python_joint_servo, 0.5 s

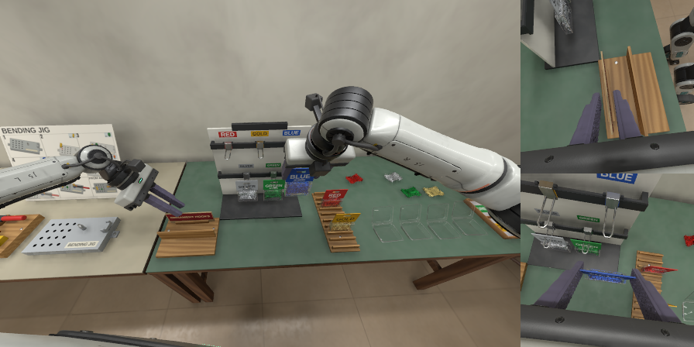R joints 78 27 -70 111 -121 98 67, 508 -62 1013, 45 7 -89, 17 -99 0, 80. L joints 65 73 -82 93 -67 62 -72, 449 322 863, 8 -51 -86, -99 -16 0, 22. Torso joints 385. Base. Head 7 45. Camera 151 10 1357, 71 8 -70, 12 -99 0
right.servo_j([1.362, 0.463, -1.227, 1.937, -2.117, 1.702, 1.162])
right.gripper.move(0.080)
left.servo_j([1.142, 1.280, -1.435, 1.619, -1.175, 1.080, -1.262])
left.gripper.move(0.022)
torso.move(0.385)
base.move(0.000, 0.000, 0.000)
head.move(0.117, 0.779)

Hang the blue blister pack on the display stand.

right.servo_j([1.392, 0.390, -1.229, 1.761, -2.129, 1.651, 1.073])
right.gripper.move(0.078)
left.servo_j([1.141, 1.281, -1.435, 1.619, -1.173, 1.080, -1.264])
